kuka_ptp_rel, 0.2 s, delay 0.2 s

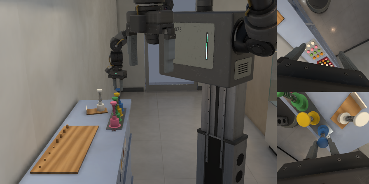R joints 75 130 -119 94 -49 7 -148, -43 -716 154, 0 0 -100, 37 -93 0, 34. L joints 137 15 -133 78 -75 50 142, 576 237 524, 0 0 -100, 0 100 0, 110. Torso joints 906. Base. Camera 1051 741 657, -63 -73 -28, -75 66 -3

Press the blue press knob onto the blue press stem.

R: PTP_REL {A1 -0.07, A2 0.11, A3 0.11, A4 0.25, A5 -0.02, A6 -0.12, A7 0.09}
R: GRIP(25.1)
L: PTP_REL {A1 -0.01, A2 0.12, A3 -0.05, A4 0.02, A5 0.03, A6 -0.03, A7 -0.08}
